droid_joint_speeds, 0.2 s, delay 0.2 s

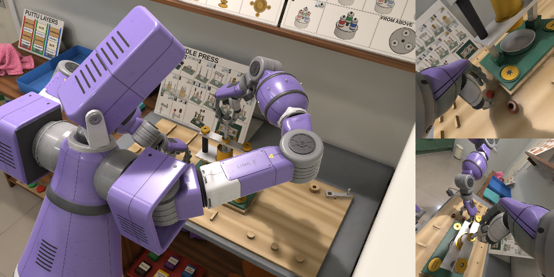R joints 119 47 -87 94 120 -70 -42, 487 -104 304, 0 0 -100, 5 100 0, 23, tips 15 27 125, 25 63 126, 7 66 126, -10 40 66. L joints 104 36 -118 118 27 -59 92, 448 57 49, 0 -1 -100, -96 28 0, 45, tips 15 -17 124, 24 -76 125, 6 -77 125, -10 -40 66. Torso joints 473. Base. Camera -414 -585 1100, 65 39 -65, 52 -85 1

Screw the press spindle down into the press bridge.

[0.42, 0.17, -0.43, 0.77, -1.33, 0.43, 2.67, 0.94, -0.004, 0.007, 0.001, 0.000, 0.000, 0.000, -0.001, -0.006, 0.001, 0.000, 0.000, -0.005, 0.00, 0.00, 0.00, -0.01, 0.01, 0.01, 0.00, 0.54, 0.000, 0.000, 0.000, 0.000, 0.000, 0.000, 0.000, 0.000, 0.000, 0.000, 0.000, 0.000, 0.000, 0.000, 0.000, 0.00]
